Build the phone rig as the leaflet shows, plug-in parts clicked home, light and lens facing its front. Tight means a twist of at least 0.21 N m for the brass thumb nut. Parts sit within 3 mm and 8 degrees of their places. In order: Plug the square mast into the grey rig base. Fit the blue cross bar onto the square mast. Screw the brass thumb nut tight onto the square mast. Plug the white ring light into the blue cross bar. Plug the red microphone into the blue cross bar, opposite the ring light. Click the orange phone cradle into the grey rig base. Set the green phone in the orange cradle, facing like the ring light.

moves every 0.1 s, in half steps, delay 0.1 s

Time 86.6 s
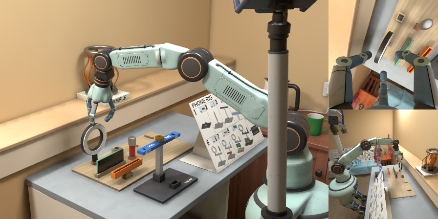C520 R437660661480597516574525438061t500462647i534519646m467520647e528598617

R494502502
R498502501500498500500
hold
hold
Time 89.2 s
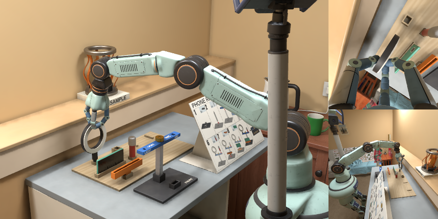C520 R435667663480597516577525442009t500483646i506509642m495509642e526602618

R500486500
R500490500
hold
hold
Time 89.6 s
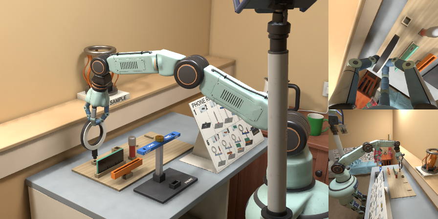C520 R435664663480597516577525442009t500483646i506509642m495509642e526602618

hold
R513484488
R524464475
R537442459
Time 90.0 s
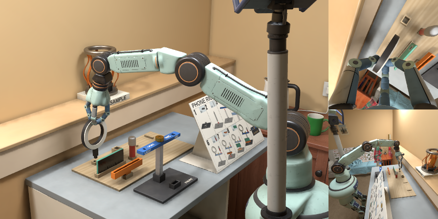C520 R437661660480597516577526442009t500483646i506509642m495509642e529595616

R548432448
R556426441
R560430441
R564436439
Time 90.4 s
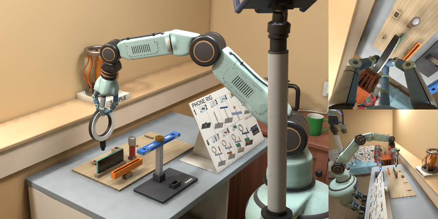C520 R449646648479597516577526442009t500483646i506509642m495509642e542576608

R565440437498502501500
R567444436
R571450435
R572454434
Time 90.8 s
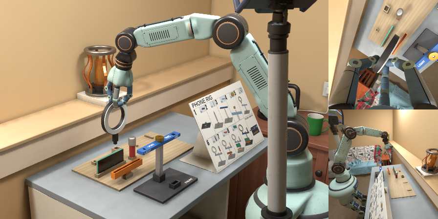C520 R463634634478596516576527441009t500483646i506509642m495509642e558561600

R572458432
R573462431499502498500
R572468434
R565476441
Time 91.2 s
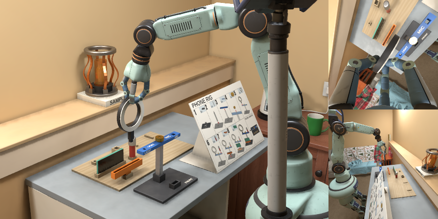C520 R479627620478596516576527441009t500483646i506509642m495509642e576552592

R550486454
R533496469
R518502482
R508504493
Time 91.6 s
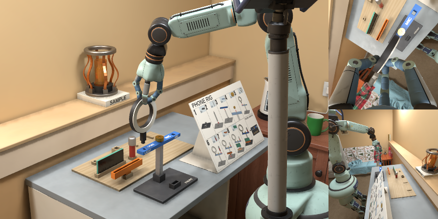C520 R488625612479596516576526441009t500483646i506509642m495509642e585550590

hold
R500500500
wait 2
R500502500
R500506500502500499500
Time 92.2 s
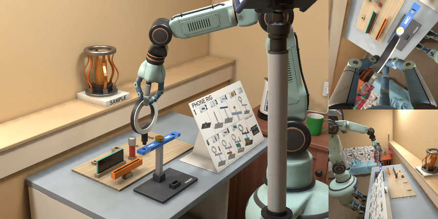C520 R488626612479597516576526441009t500483646i506509642m495509642e585550590

R499508498
R499508498
R500508500
R500508500
